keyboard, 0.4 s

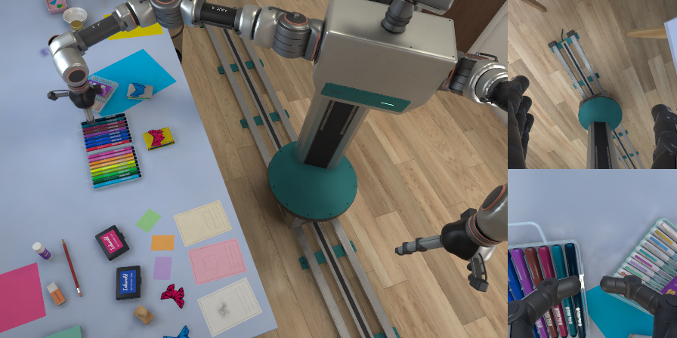R -421 1090 826, -3 100 7, -35 -8 93, 18, tips 0 -21 133, 23 103 129, 0 15 131, -23 101 130. L 466 748 257, 0 100 0, -98 0 19, 126, tips 0 76 145, 23 -74 147, 0 -74 147, -23 -74 147. Base. Camera 1115, 10 86 51, 99 -11 0

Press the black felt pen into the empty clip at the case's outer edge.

R> d43 r2 w15 x3 thumb 0 1 -2
